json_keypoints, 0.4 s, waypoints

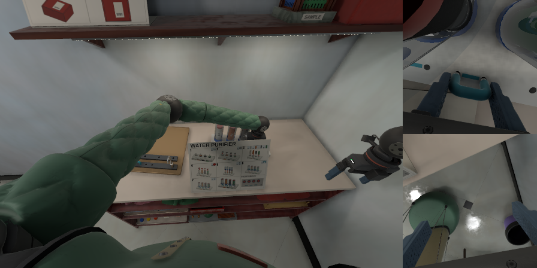R 438 -500 316, 0 0 -100, 0 -100 0, 110. L 741 -250 71, -1 1 -100, 5 -100 -1, 51. Base. Head 7 47. Camera 141 1 817, 67 8 -74, 12 -99 -1
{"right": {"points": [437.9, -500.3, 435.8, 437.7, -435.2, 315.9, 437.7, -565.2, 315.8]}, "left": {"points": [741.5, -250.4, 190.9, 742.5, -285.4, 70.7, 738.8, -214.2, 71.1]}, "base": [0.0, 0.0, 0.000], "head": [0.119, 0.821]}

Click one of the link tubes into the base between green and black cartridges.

{"right": {"points": [438.0, -500.2, 435.8, 437.9, -435.2, 315.8, 437.9, -565.2, 315.8]}, "left": {"points": [740.3, -250.4, 182.3, 740.9, -279.3, 62.1, 737.8, -220.4, 62.5]}}
